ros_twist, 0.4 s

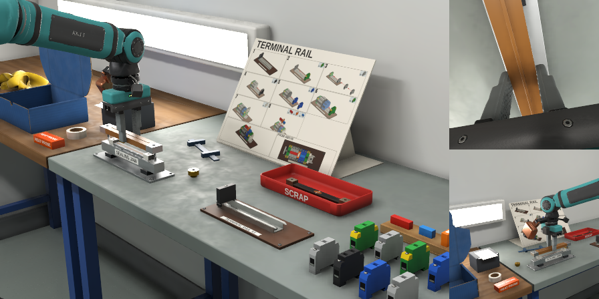R 591 -124 81, 0 0 -100, -84 55 0, 30. Camera -1008 -910 635, 90 30 -32, 31 -95 -3

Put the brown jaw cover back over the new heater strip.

twist: {linear: {x: 0.000, y: -0.002, z: -0.024}, angular: {x: 0.00, y: 0.00, z: 0.00}}
gripper: {position: 0.000}
